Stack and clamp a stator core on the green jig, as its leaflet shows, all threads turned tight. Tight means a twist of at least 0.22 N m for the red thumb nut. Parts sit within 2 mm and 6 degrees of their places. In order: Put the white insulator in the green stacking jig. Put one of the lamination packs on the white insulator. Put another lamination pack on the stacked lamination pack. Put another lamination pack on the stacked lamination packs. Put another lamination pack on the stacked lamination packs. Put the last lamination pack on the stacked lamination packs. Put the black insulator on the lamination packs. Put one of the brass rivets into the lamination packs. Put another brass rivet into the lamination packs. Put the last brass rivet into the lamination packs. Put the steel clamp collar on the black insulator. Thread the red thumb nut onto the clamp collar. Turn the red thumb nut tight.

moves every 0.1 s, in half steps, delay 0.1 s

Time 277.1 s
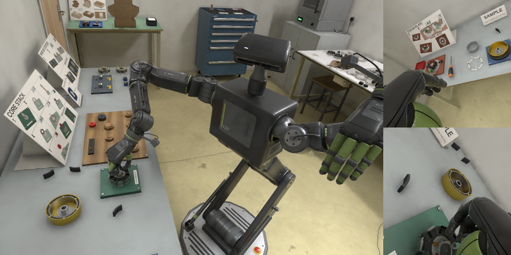C534 R445679431492600500430494429005t517532606i518560609m507543571r490541563l478540557e452614522 L584585350501600500576499565096t515512623i521394624m504394625r487393622l472396602e657584388

R461476539502514499500m500500502r500500502l500500501e509484531
R437490561504522499500m500500502r500500502l501500501
R420496580506528498500
R412498589506530498500
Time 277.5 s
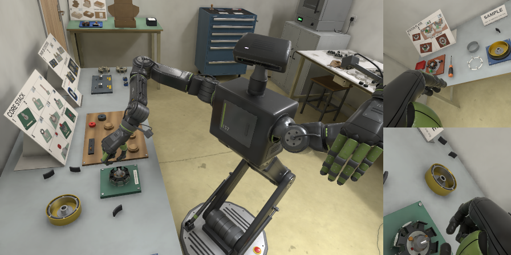C534 R435674441492600504422496438005t517532606i518562608m507543573r490541565l478540558e454613532 L584585350501600500576499565096t515512623i521394624m504394625r487393622l472396602e657584388

R407498593506532500500l500499501
R407500593506532500500e515508543
R410504590507532502500e514502531
R421514578507528502500
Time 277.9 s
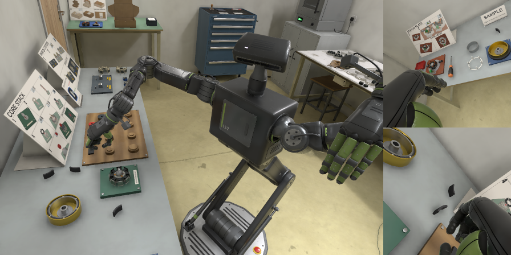C534 R415674461495599509409499458005t517532606i518562608m507543574r490541566l478539559e458615541 L584584351501600500576499565096t515512623i521394624m504394625r487393622l472396602e657584388

R436528565507524502500
R455544545504516501500
R474556526502508501500
R489556512
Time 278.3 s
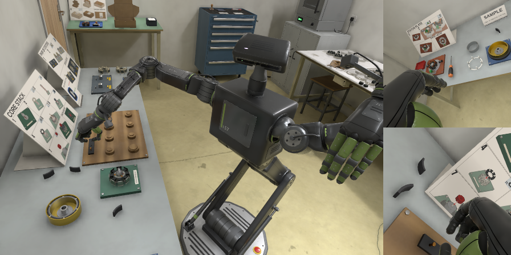C534 R403682473496599514404500472005t517532606i518562608m507543574r490541566l478539559e458618542 L584585351501600500576499565096t515512623i521394624m504394625r487393622l472396602e657584388

R497550503
R499532498
R499514498
R502504499
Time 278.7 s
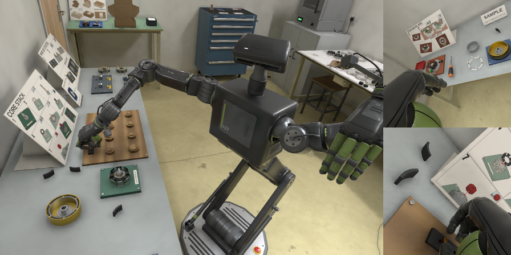C534 R402691474495599514404500473005t517532606i518562608m507543574r490541566l478539559e457621541 L584585350501600500576499565096t515512623i521394624m504394625r487393622l472396602e657584388

hold
hold
hold
Rt500505500i500495500
R498498501
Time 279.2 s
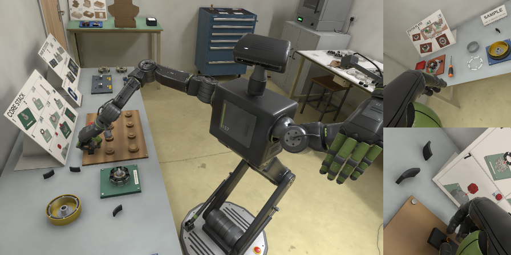C534 R402692474495599514404499473005t517532606i518562608m507543574r490541566l478539559e457621541 L584585351501600500576499565096t515512623i521394624m504394625r487393622l472396602e657584388

hold
Ri501495500
Ri501495500
Rt500497500i500499500
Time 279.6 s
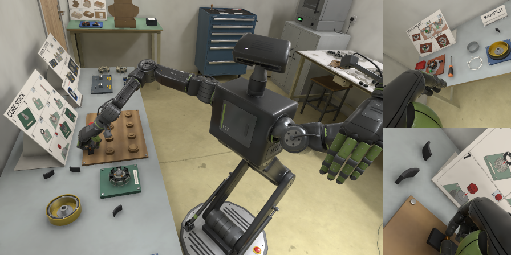C534 R402692474495599514404499473000t517536606i519556608m507543574r490541566l478539559e457621541 L584585351501600500576499565096t515512623i521394624m504394625r487393622l472396602e657584388

Rt500499499i500499499m500500499r500500499l501500499
Rm500500497r500500497l501501498
Rt500503499i500497499l501500497
Rm500500497r500500497
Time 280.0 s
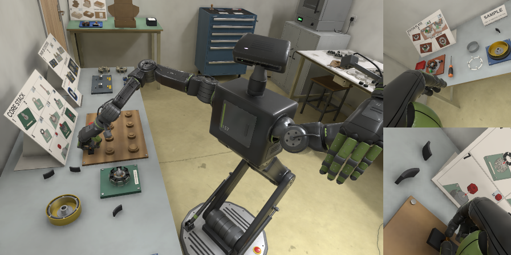C534 R402692474495599514404499473000t517535606i519555608m507543572r490541564l479540557e457621541 L584585351501600500576499565096t515512623i521394624m504394625r487393622l472396602e657584388

Rm500500497r500501497l500500498
hold
Rl500501499
hold
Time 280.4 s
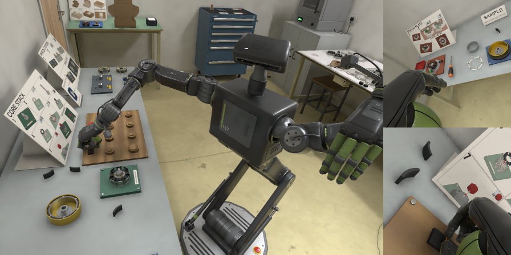C534 R402692474495599514404499473000t517536606i519555608m507543569r490541561l479540555e457621541 L584585351501600500576499565096t515512623i521394624m504394625r487393622l472396602e657584388

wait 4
R501498502
R501494502
R501486502r500500501
R502476499500502500500m500500501l500500501e500490500
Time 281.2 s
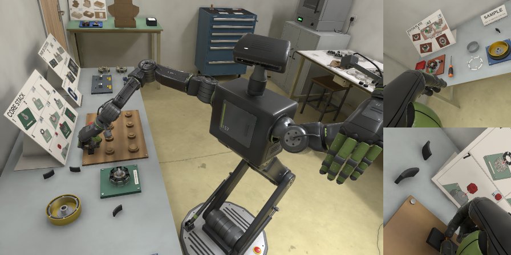C534 R402691474495599514404499473000t517536606i519555608m507543569r490541561l479540555e457620542 L584585351501600500576499565096t515512623i521394624m504394625r487393622l472396602e657584388

R506458492500504500500e499484496
R515444481498506501500r500499501e497480490
R534446459498514501500m500500501e492476473
R551454435498524501500
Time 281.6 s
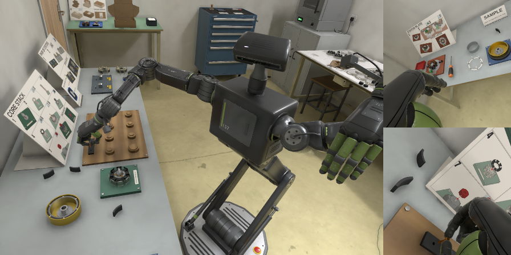C534 R404682471496599514403499477000t517536606i519555608m507543569r490541562l478540556e457616539 L584585351501600500576499565096t515512623i521394624m504394625r487393622l472396602e657584388

R567472415498532501500l501499501
R575484402498536499500
R578496397499536498500e479480375
R577498400499536498500m500500501e489482372
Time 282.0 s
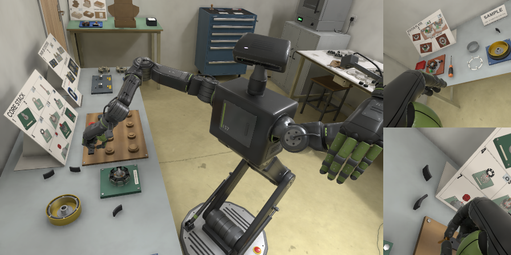C534 R421677450499599513400499504000t517536606i519555608m507543570r490540563l479539557e452612518 L584585350501600500576499565096t515512623i521394624m504394625r487393622l472396602e657584388

R568500415500532500500r500500501e499492384
R555498433498526501500e505496407
R535498458498516499500e506500438
R518498478499508498500
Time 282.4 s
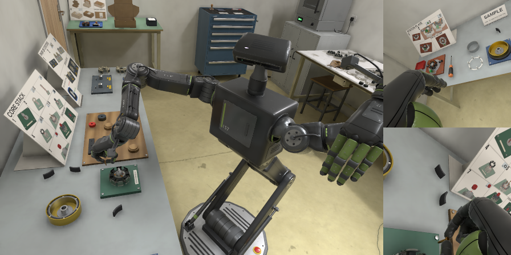C534 R432676435501599513402499522000t517536606i519555608m507543571r490540563l479539557e452610498 L584585350501600500576499565096t515512623i521394624m504394625r487393622l472396602e657584388

R508500493
R502498499
hold
hold
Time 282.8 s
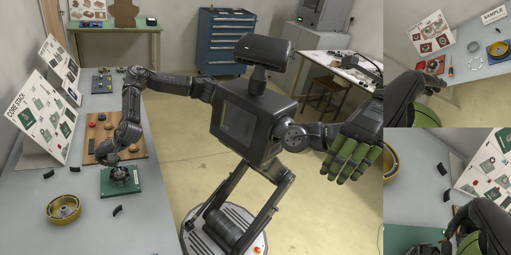C534 R434677434503599513403499524000t517536606i519555608m507543571r490540563l479539557e452611496 L584585350501600500576499565096t515512623i521394624m504394625r487393622l472396602e657584388

R515496508501500504500
R530496516502500508500
R544496522503500510500
R549498523505500509500e505484490
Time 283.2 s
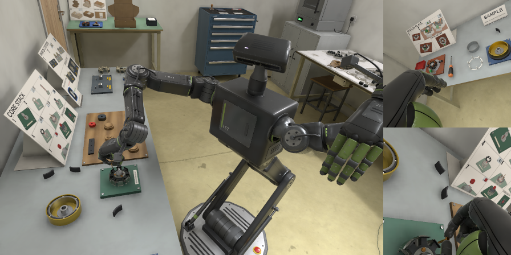C534 R440676436498599514403494524000t517536606i519555608m507543571r490540563l479539557e452610496 L584585350501600500576499565096t515512623i521394624m504394625r487393622l472396602e657584388

R536506516504500507500e507478488
R518514511e505490488
R506526507502500501500e500508492
R501534504e499514490
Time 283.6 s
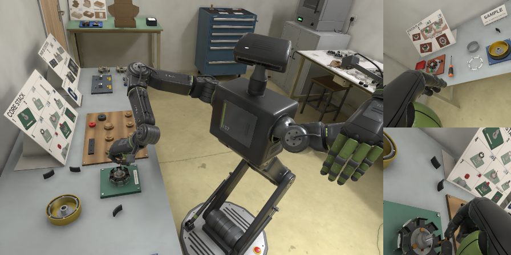C534 R445679439494598517403490524000t517536606i519555608m507543571r490540563l479539557e453608494 L585585350501600500576499565096t515512623i521394624m504394625r487393622l472396602e657584388

R499526502
R498512501
hold
hold
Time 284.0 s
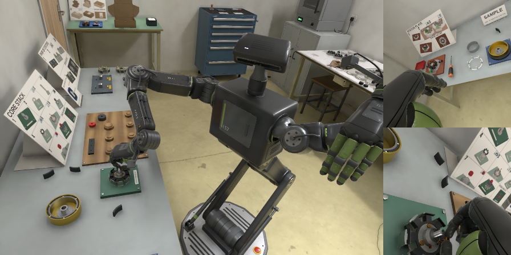C534 R445683439494598517403490524000t517536606i519555608m507543571r490540563l479539557e453610493 L584585350501600500576499565096t515512623i521394624m504394625r487393622l472396602e657584388

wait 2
R499500504
R499502504
R499502502
R499502502
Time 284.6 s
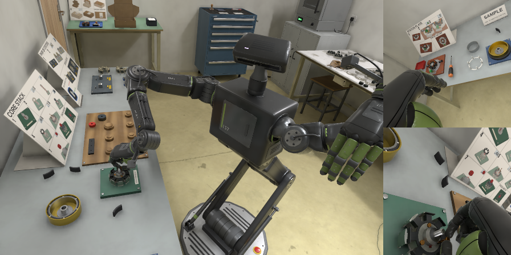C534 R444684439494598517403490524000t517536606i519555608m507543571r490540563l479539557e453610493 L584585350501600500576499565096t515512623i521394624m504394625r487393622l472396602e657584388

R499502502
R499502504
R497502505
R499502504
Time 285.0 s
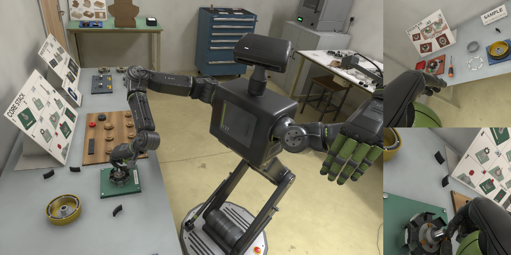C534 R444684439494598517403490524000t517536606i519555608m507543571r490540563l479539557e453610493 L584585350501600500576499565096t515512623i521394624m504394625r487393622l472396602e657584388

R499502502
hold
hold
hold
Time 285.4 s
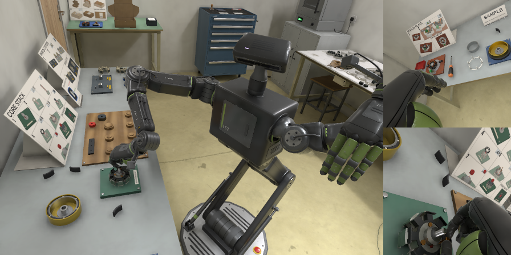C534 R444685439494598517403490524000t517536606i519555608m507543571r490540563l479539557e453611493 L584585350501600500576499565096t515512623i521394624m504394625r487393622l472396602e657584388

R501506502t500501500i500499500
R501512502t500499500i500499500
R501510502t500498500i500502500
Rt500496500i499504499
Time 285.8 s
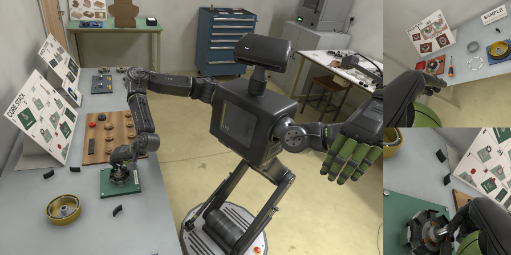C534 R444686439494598517403490524000t517535606i519555608m507543571r490540563l479539557e453612493 L584585350501600500576499565096t515512623i521394624m504394625r487393622l472396602e657584388

Rt500495501i499505499
R501498502
R501488502t501497500i500502500
R499474502t501498500
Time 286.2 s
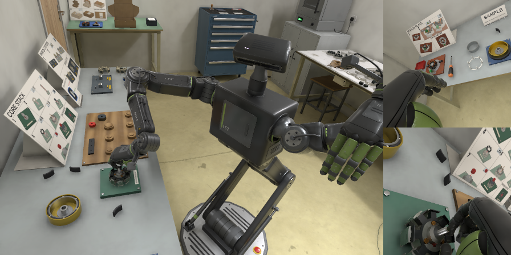C534 R444685439494598517403490524006t517531606i518560607m507543571r490540563l479539557e453611493 L584585350501600500576499565096t515512623i521394624m504394625r487393622l472396602e657584388

R499454502t501500500i499502501m500500501
R501442502t500502500i500502500m500500502r500500502l500500501
R501450502l500500502
R501466502m499500502r500500502e504478505
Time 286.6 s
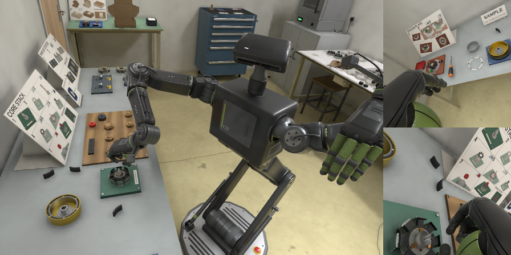C534 R444675439494598517403490524006t518532606i518562608m507543573r490540565l479539558e453607495 L584585350501600500576499565096t515512623i521394624m504394625r487393622l472396602e657584388

R499484502
R499494502l500500501
hold
hold
Rt500499501i499501502m500500501
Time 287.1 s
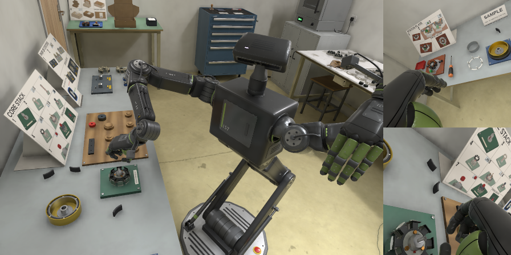C534 R444673439494598517403490524005t518532606i518562608m506543574r490540566l478539560e454605496 L584585350501600500576499565096t515512623i521394624m504394625r487393622l472396602e657584388

Rt500493509i499510512m500501510
Rt501480517i499525517m499514535
Rt501465517i502536514m498537548
Rt500467510i504530506m500558540
Rt498476501i505516500m500544519
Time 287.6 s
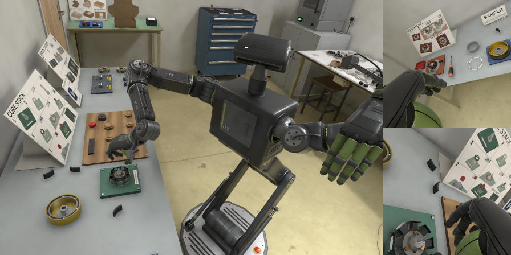C534 R444673439494598517403490524057t519506625i518594626m504564617r490540566l478539560e454605496 L584585350501600500576499565096t515512623i521394624m504394625r487393622l472396602e657584388

Rt497488497i505507498m502528502
Rt497494498m501513499
Rm501508499
hold
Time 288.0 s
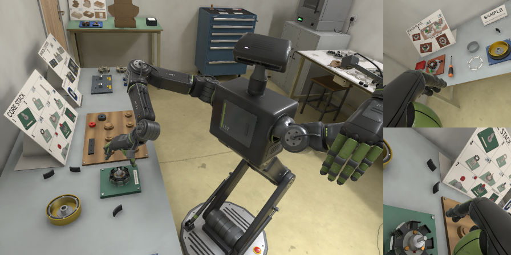C534 R444673439494598517403490524096t515488623i523601626m506604626r490540566l478539560e454605496 L584585350501600500576499565096t515512623i521394624m504394625r487393622l472396602e657584388

hold
hold
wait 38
R497486509500498500500t500515502i500494500m500490500
R490472522t500517502i500491500m500488500
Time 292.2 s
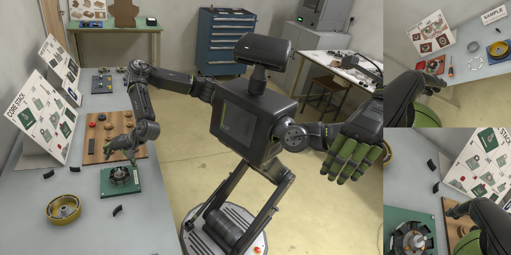C534 R444672440494598517403490523096t515490623i523601626m506604625r490540566l478539560e454604497 L584585350501600500576499565096t515512623i521394624m504394625r487393622l472396602e657584388

R475470549498494499500t500515501m500488500
R463480578497488497500t500510500i500492499m500488500
R451490602496486495500t500499500i500502500m500499500e503506637
R445496617494484495500t500502500i500499500m500498500r500500499l500500499e517518654
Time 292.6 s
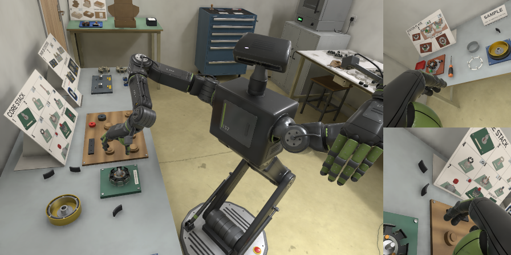C534 R437668455495599515402493516068t515506625i523590626m506589625r490540566l478539560e453604518 L584585350501600500576499565096t515512623i521394624m504394625r487393622l472396602e657584388

R442498622494482495500t500503500i500496500m500495500r500500501l501500500e532538662
R442500622496482495500t500503500i500492500m500495500e546552653
R443502624496484495500t500503500i500497500m500495500r500500501e561558640
R442500622495484497500t500499500i500501500m500499500
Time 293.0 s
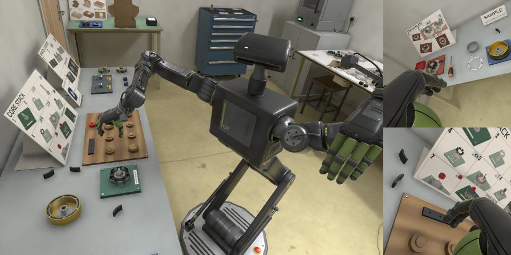C534 R424668480497599510400497503063t515508625i523586626m506586625r490540566l479539560e463614551 L584585351501600500576499565096t515512623i521394624m504394625r487393622l472396602e657584388

R442500620495484497500t500501500i500502500r500500499l500500499
R442502622495482497500i500498500m500499500l499500500
R442512620497482497500i500500499l500500499
R442526620497482497500r500500499
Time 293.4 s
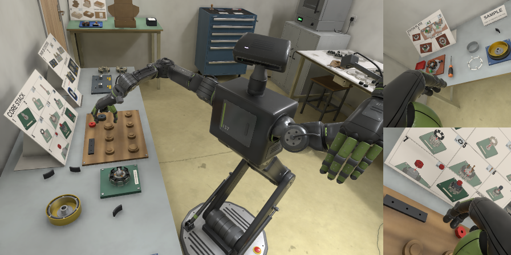C534 R412669506499600505400499490062t515508625i523586626m506585625r490540566l478539559e479629570 L584585351501600500576499565096t515512623i521394624m504394625r487393622l472396602e657584388

R444542619495482497500i500499500r500500501l501500500e555544536
R445554617495484497500m500499500r499500500e543538525
R448556605496484499500r500500501l500500501e527526513
R456552590498486501500r500500499l500500499e514514506
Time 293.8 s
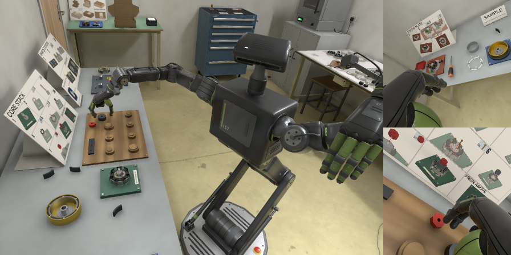C534 R400680531501600500402501478061t515509625i523585626m506584625r490540566l479539559e488637575 L584584351501600500576499565096t515512623i521394624m504394625r487393622l472396602e657584388

R468534562498490501500
R481516535r500500498
R491502513500498500500
Rt500501500l500501499
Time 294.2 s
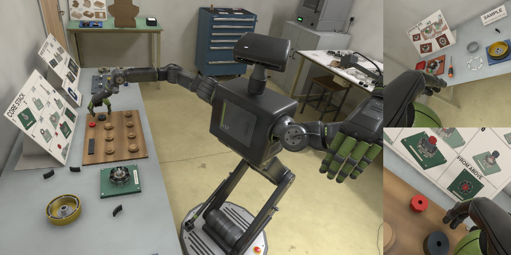C534 R395684541501600499404500473061t515509625i523585626m506584625r490540564l479539558e488637575 L584584351501600500576499565096t515512623i521394624m504394625r487393622l472396602e657584388

hold
hold
Rm500501500r500500502l500500502
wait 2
R501500496l500499501
hold
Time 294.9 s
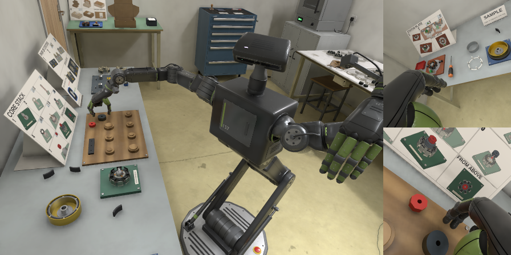C534 R395684541501600499404500473060t515509625i523585626m506585625r490540566l478540559e488637575 L584585351501600500576499565096t515512623i521394624m504394625r487393622l472396602e657584388

hold
hold
R499510498
R499520498
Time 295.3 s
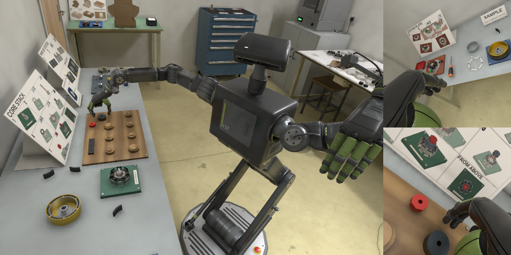C534 R395686540501600499404501473060t515509625i523585626m506585625r490540566l478539560e488637575 L584585351501600500576499565096t515512623i521394624m504394625r487393622l472396602e657584388

R499522498
R499518498
hold
hold
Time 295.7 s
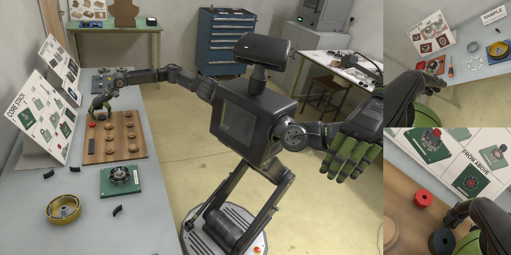C534 R395690540501600499404501473060t515509625i523585626m506585625r490540566l478539560e488637575 L584585351501600500576499565096t515512623i521394624m504394625r487393622l472396602e657584388

R499498498
hold
Rt500504500i500495500m500494500
Rt500511500i500489500m500488500
Ri500489500m500488500
Rt500510500i500488500m500488500
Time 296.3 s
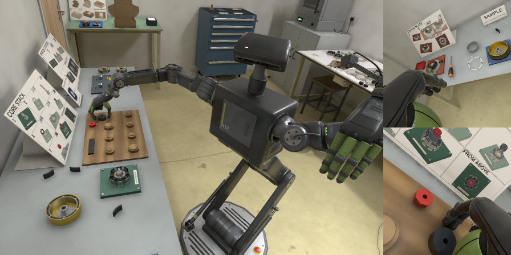C534 R395690540501600499404501473043t515517625i523576626m506575625r490540566l478539560e488637575 L584585351501600500576499565096t515512623i521394624m504394625r487393622l472396602e657584388

Rt500509500i500494500m500495500
Rt500498500i500494500m501500500
Rt500506498i500497499m500497498l501500499
Rt501514496i499493498m500492497r500500497l501500497
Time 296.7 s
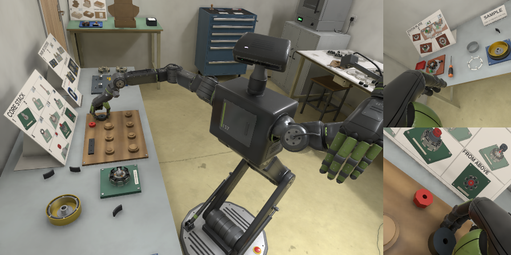C534 R395690540501600499404500473038t515518625i524571626m506572626r490540566l478539560e488637575 L584585351501600500576499565096t515512623i521394624m504394625r487393622l472396602e657584388

Rt501516496m500493498
Rr500500497
Rt501515497i500493498m500493498r500500497l501501497
Rr500500497
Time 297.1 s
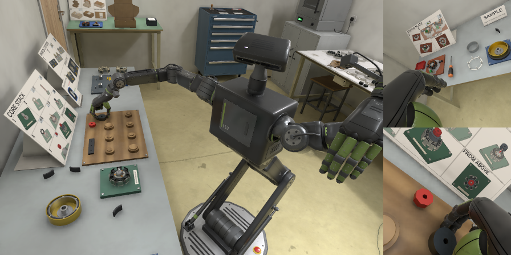C534 R395690540501600499404501473035t515520624i523571625m506571625r490540563l479539557e488637575 L584585351501600500576499565096t515512623i521394624m504394625r487393622l472396602e657584388

R499496498
R499482498m500492498r500500497l500500498
R501466496
R504442493
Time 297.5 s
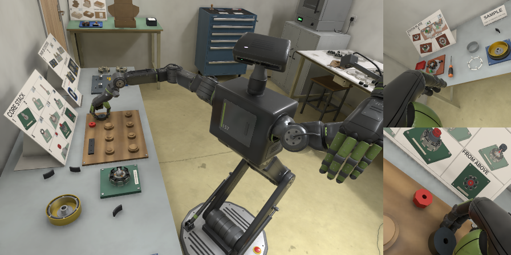C534 R395687540501600499404500473035t515520624i524571625m507571625r491540559l479540554e488637575 L584584351501600500576499565096t515512623i521394624m504394625r487393622l472396602e657584388

R506424486t502517497i498492499m499491498r500501498l500501498
R516426462t502519496i498491498m499490497e495498497
R528440433t502521496i498490498e493498496
R539458407r499501499l500501499e488494493
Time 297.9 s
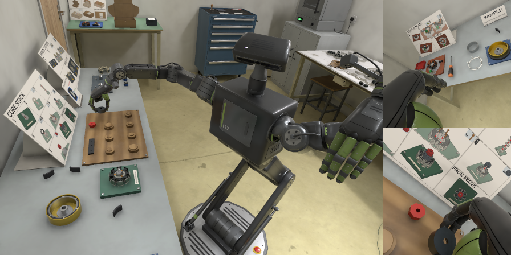C534 R398673535500600499404500473035t515521624i524571625m506571625r491541557l479541552e487636575 L584584351501600500576499565096t515512623i521394624m504394625r487393622l472396602e657584388

R548474388e483486491
R553486378e475480485
R555494375r500502499
R555496375
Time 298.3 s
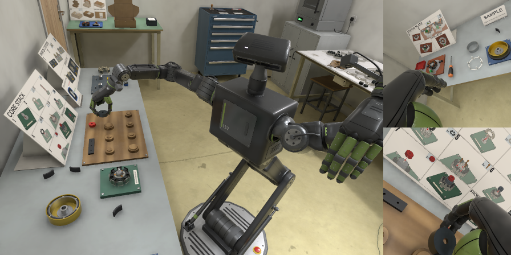C534 R409669511501600500404500473035t515521625i524571625m506571625r490541557l478541551e482632572 L584584351501600500576499565096t515512623i521394624m504394625r487393622l472396602e657583388

R553498376
R555498375
R555498377
R555498375
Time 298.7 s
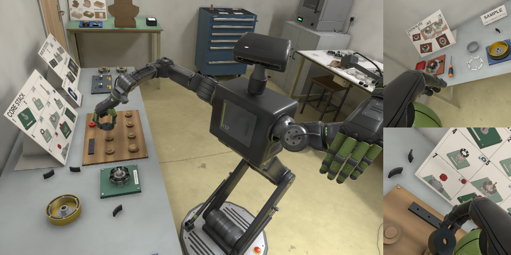C534 R421669484501600500404501473035t515521625i524571625m506571625r490543556l478541551e470621561 L584585351501600500576499565096t515512623i521394624m504394625r487393622l472396602e657584388

R553498378e440436403
R553496378
R555494377
R556498379
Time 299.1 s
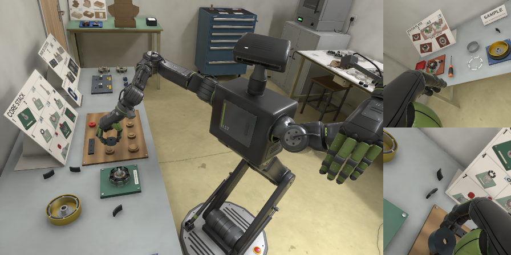C534 R432669458501600500404501473035t515521625i524571625m506571625r490543556l478541551e457608537 L584585351501600500576499565096t515512623i521394624m504394625r487393622l472396602e657584388

R550500389e474466378
R540504411e486476398
R529510437e493490427
R517524466t501520495e495504456
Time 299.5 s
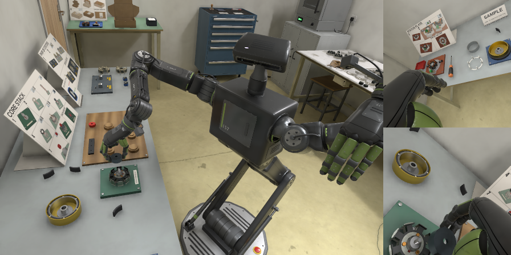C534 R443671434502600501404502474035t515521625i524571625m506571625r490543556l478541551e453603515 L584585350501600500576499565096t515512623i521394624m504394625r487393622l472396602e657584388

R507530488
R500524500
R499512502
hold
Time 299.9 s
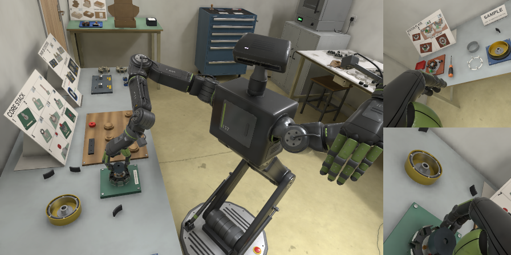C534 R444676433502600500404502473035t515521625i524571625m506571625r490543556l478541551e453605512 L584585350501600500576499565096t515512623i521394624m504394625r487393622l472396602e657584388

hold
hold
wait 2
R500498506
hold
